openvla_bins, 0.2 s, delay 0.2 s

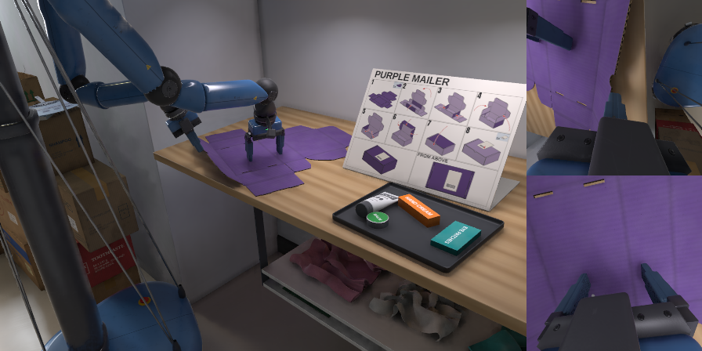R 5 -73 1425, -1 77 63, 92 -24 30, 93. L -207 -91 1413, 42 77 49, -83 54 -14, 0. Base. Camera 559, -9 -90 -43

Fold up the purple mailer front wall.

128 128 128 128 128 128 255 148 121 134 115 135 115 0 128 128 128
